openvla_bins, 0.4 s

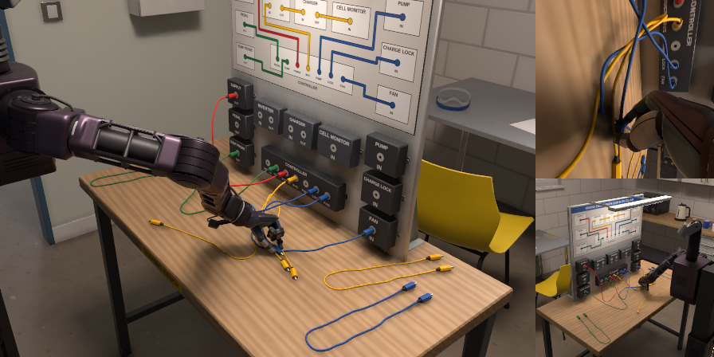R 20 178 1318, 48 88 -5, 68 -33 65, 3, tips 12 31 105, 12 56 106, 6 37 63, -8 33 56, -18 33 50. Base. Camera 1568, 0 -89 -45

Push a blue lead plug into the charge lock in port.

128 112 119 128 128 128 1 130 145 119 131 109 120 128 128 126 128 128 126 129 128 126 128 128 128
